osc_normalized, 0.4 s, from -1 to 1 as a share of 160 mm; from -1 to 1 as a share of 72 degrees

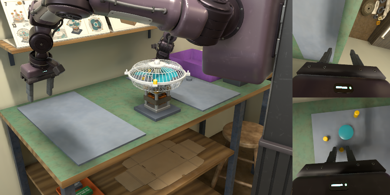R 651 -421 28, 41 -10 -91, -25 -97 0, 30. L 609 336 198, 29 -2 -96, 9 100 0, 60. Base. Camera -218 866 589, 54 -74 -41, -81 -58 -1

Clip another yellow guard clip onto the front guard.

[0.003, 0.000, -0.005, 0.000, 0.000, 0.000, 1.00, 0.000, 0.000, 0.000, 0.000, 0.000, 0.000, -0.09, 0.000, 0.000, 0.000]
